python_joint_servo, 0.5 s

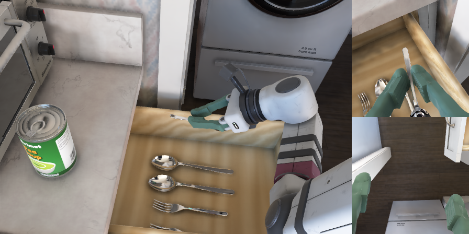R joints 90 -5 33 -163 115 -149, 523 63 1183, 0 0 -100, 0 100 0, 100. L joints 1 10 85 -42 -88 -83, 332 469 895, -3 79 -62, 100 6 3, 4. Torso joints 872. Camera -115 377 1416, 62 19 -76, 37 -93 7
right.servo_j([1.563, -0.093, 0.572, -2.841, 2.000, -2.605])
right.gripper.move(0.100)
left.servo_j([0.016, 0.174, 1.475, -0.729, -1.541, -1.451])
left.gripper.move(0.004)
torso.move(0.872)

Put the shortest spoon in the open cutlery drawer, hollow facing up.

right.servo_j([1.561, -0.093, 0.576, -2.841, 2.002, -2.605])
left.servo_j([0.008, 0.150, 1.457, -0.754, -1.502, -1.436])
left.gripper.move(0.000)
